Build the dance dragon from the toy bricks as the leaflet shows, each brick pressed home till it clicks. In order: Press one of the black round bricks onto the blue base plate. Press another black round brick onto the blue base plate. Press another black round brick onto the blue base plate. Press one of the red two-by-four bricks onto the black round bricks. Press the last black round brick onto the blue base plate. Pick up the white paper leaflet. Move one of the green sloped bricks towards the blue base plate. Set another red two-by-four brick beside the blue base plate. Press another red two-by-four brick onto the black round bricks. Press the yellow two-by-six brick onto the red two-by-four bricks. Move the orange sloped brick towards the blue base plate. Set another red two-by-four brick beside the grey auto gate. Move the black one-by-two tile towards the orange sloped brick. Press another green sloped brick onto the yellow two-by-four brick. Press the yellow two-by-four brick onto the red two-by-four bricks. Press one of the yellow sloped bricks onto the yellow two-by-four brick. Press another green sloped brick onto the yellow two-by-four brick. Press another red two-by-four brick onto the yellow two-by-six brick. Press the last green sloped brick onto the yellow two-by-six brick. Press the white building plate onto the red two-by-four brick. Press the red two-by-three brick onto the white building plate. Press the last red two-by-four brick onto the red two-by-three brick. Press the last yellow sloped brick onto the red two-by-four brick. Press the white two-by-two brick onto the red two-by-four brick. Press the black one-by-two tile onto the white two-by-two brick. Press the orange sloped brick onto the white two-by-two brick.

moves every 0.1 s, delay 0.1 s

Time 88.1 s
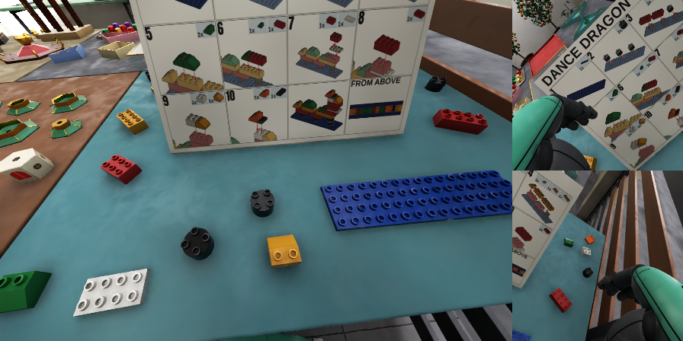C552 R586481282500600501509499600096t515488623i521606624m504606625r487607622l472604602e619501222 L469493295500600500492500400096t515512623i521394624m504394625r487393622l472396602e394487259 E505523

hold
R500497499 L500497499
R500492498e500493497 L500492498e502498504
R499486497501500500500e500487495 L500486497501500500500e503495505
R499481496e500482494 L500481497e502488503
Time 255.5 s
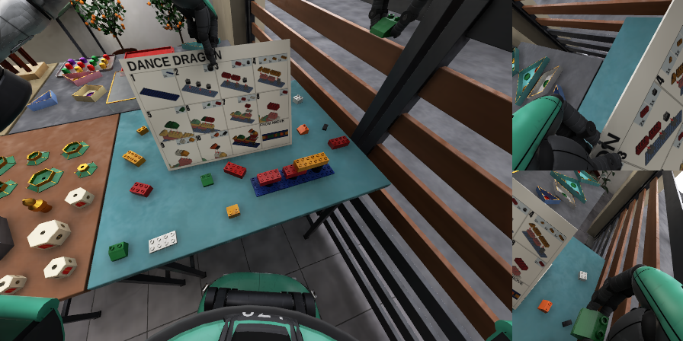C555 R554518343499600502472498596026t515525624i523566625m505566625r490543556l478542551e610515266 L468545373496598481476481405000t527464625i526450626m504459619r490457556l478458551e413520297 E503544

L499507505t500501500i500499500m500499500
L500506508t499502500
L500503508t499501500i500499501m500498500
L499501507t498500499i500496501m499497500
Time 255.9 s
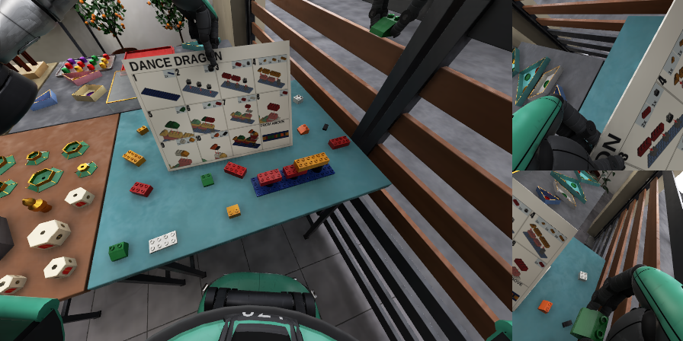C555 R554518343499600502472498596026t516525624i523566625m506566625r490543556l478542551e611515266 L468546376495598482475481405000t528469625i525449626m504458619r490457556l478458551e415520297 E503544

L500499507t494502499i500491500m498491502r500502502l500501502
L500497505t491508499i499485499m499484504r500501504l501503503
L499494504t490514499i499482500m499478505r500502507l501502505
L499492503t490518498i499485499m502477503l501501503
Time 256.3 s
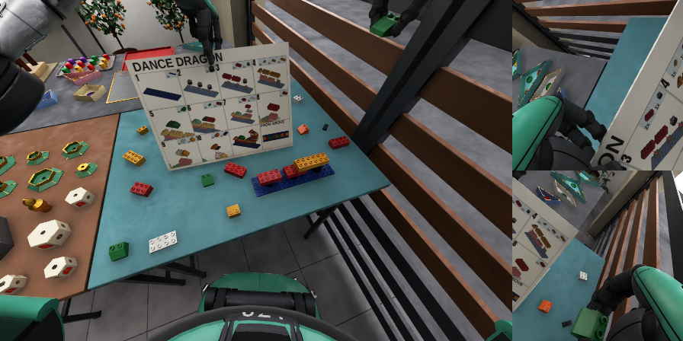C555 R554518343499600502472498596026t516525624i523566625m506566625r490543556l478542551e610515266 L468545378495598483475482405023t519476624i525434626m503441623r490458560l478461555e417519298 E503544

L499490504t495516500i499484500m502481502r500500504
L498487505i499487500m503483501r500500502l500500502
L498484506t501503501r500500502
L498482507
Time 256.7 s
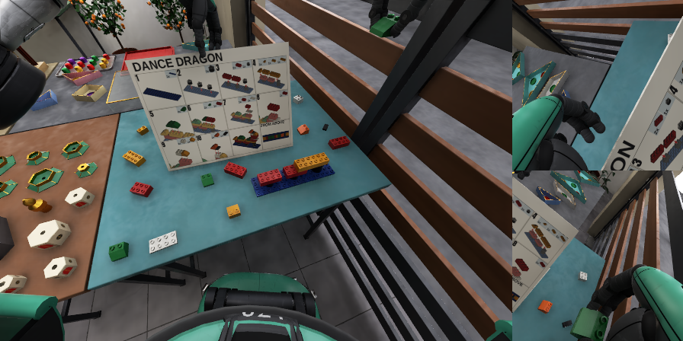C555 R554518343499600502472498596026t516525624i523566625m506566625r490543556l478542551e611515266 L467540380495598483475482405059t515491624i524417626m506418625r490459564l478461557e420517299 E503544

L498479507r500500501l501500502e513484502
L498474505r500501501
L497470502
L486473504501501500500
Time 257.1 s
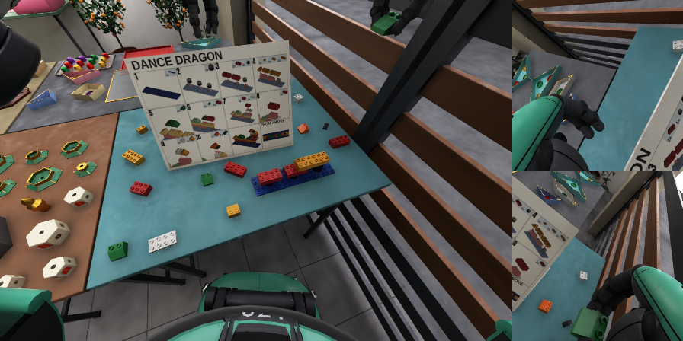C555 R554518343499600502472498596026t516525624i523566625m506566625r490543556l478542551e610514265 L466529382495598483475482405059t515490625i523416626m506417625r490460566l479461559e425509299 E503544

L471483508502502500500
L458505513503503499500
L453525516503504499500
L451538516503504499500
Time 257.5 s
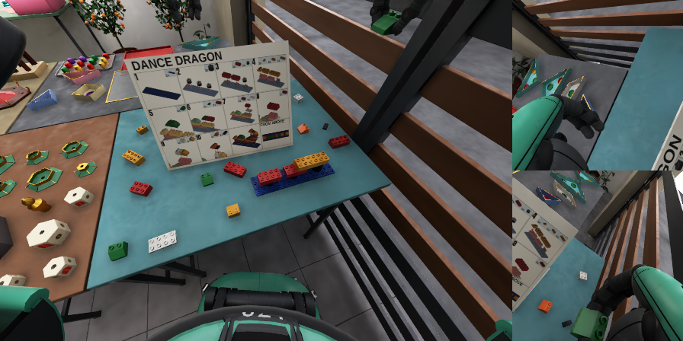C555 R554518343499600502472498596026t516525624i523566625m506566625r490543556l478542551e610515266 L451530387495599486471485405059t515490625i523416626m506417625r490460566l479461559e421510298 E503544

L452540513503504499500
L453541509503504499500e474520493
Rt502528491 L454541506503504499500
L454540503503504499500
